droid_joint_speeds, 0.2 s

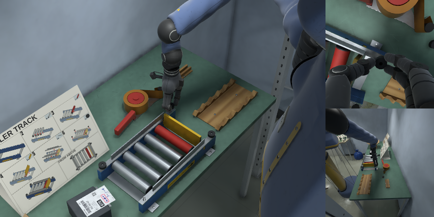R joints 92 76 -123 115 -62 -13 -136, 528 -535 104, 0 -1 -100, -13 -99 1, 18, tips 0 -21 176, 15 20 177, -15 21 178. Torso joints 880. Base. Camera 296 779 1460, 14 -68 -72, -98 -20 1

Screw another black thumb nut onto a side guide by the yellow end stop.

[-0.03, -0.01, -0.01, -0.02, 0.04, -0.01, -0.01, 0.97, 0.000, 0.000, 0.000, 0.000, 0.000, 0.000, 0.000, 0.000, 0.000, 0.000, 0.000, 0.000, 0.00]
